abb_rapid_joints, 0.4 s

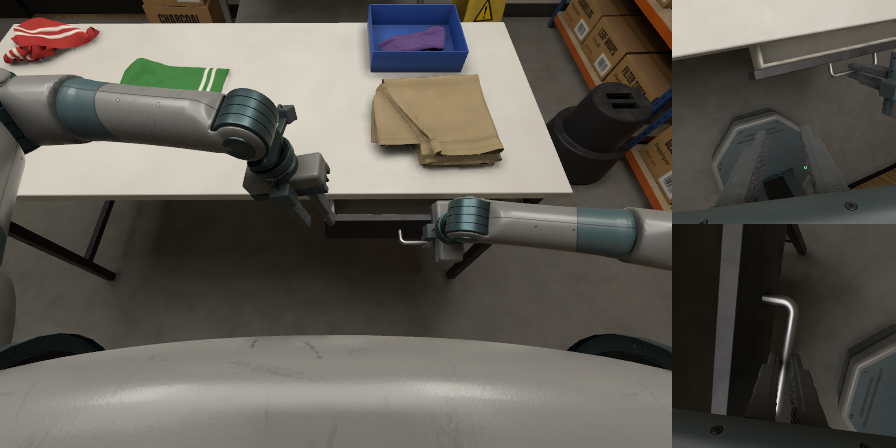R joints 44 50 -89 122 -149 75 -10, 448 -237 710, 25 0 -97, -97 -1 -25, 12. L joints 73 34 -92 132 70 -73 95, 411 35 911, -2 -31 -95, -6 -95 31, 39. Torso joints 757. Base. Head 0 63. Camera 120 -1 1462, 45 0 -89, 0 -100 0
T_ROB_R: MoveAbsJ [44.3,49.8,-89.2,121.8,-148.9,74.9,-10.2], vmax, fine, tool0;
T_ROB_R: g_MoveTo 12.0;
T_ROB_L: MoveAbsJ [73.2,34.1,-91.8,132.1,70.4,-73.2,94.6], vmax, fine, tool0;
T_ROB_L: g_MoveTo 39.5;
Set_torso [757.2];
Set_base [0.0,0.0,0.0];
Set_head [0.1,62.9];

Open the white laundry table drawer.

T_ROB_R: MoveAbsJ [42.7,51.8,-91.4,127.6,-145.7,77.6,-7.1], vmax, fine, tool0;
T_ROB_R: g_MoveTo 8.7;
T_ROB_L: MoveAbsJ [73.2,34.1,-91.8,132.2,70.5,-73.3,94.7], vmax, fine, tool0;
Set_base [0.0,0.2,0.0];
